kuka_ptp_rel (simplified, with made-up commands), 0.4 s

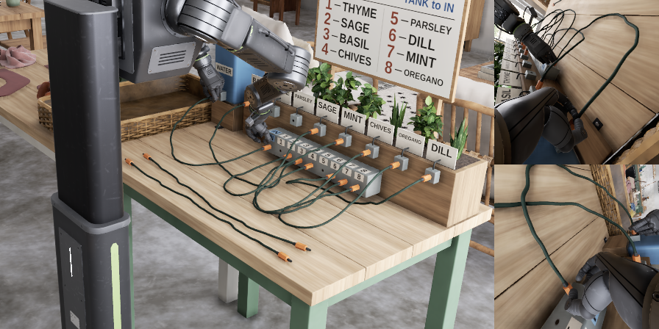R joints 61 1 -106 61 52 -34 -20, 517 91 51, 43 -24 -87, 1 97 -26, 8, tips 14 25 91, 15 54 92, 6 37 62, -8 34 55, -18 33 50. L joints 49 54 -69 65 99 -52 -102, 540 380 105, 32 25 -92, 1 96 27, 0, tips 17 -32 89, 16 -46 90, 5 -38 52, -9 -37 46, -18 -35 42. Torso joints 893. Base. Camera -813 -1364 826, 60 69 -39, 76 -64 4

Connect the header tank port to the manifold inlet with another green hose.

R: PTP_REL {A1 0.83, A2 -0.43, A3 0.66, A4 -0.34, A5 2.60, A6 -1.06, A7 -1.83}
R: GRIP(8.0)
L: PTP_REL {A1 0.01, A2 0.01, A3 -0.01, A4 0.04, A5 -0.03, A6 0.01, A7 0.05}
